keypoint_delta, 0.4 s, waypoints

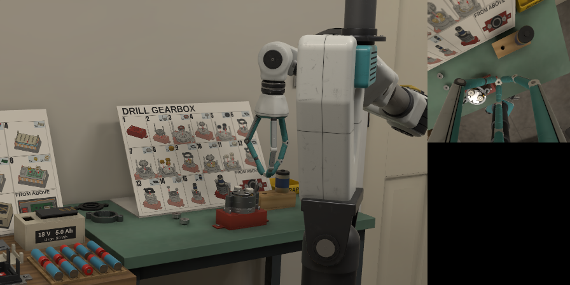R 151 379 1723, -1 100 5, 92 3 -40, 13, tips 0 -13 199, 11 6 200, -12 7 199. Base. Camera 500, 1 18 98, 100 -4 0

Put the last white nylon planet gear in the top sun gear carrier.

R434470429524501503487500498t500503499i495496498m505497498 B500500500
